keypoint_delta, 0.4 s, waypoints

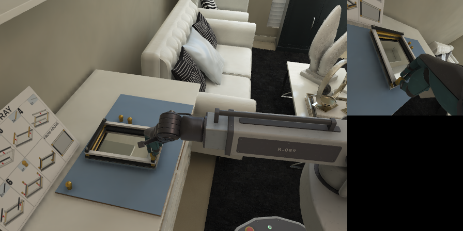R -59 741 712, 0 100 -1, -42 1 91, 7, tips 14 38 120, 23 61 123, 6 58 122, -8 31 75, -18 32 67. Base. Camera 839, 1 63 78, 100 -2 0

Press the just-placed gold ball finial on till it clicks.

R500507500508500482491500519t501486504i501506501m500508500r500501503l500500504 B500500500
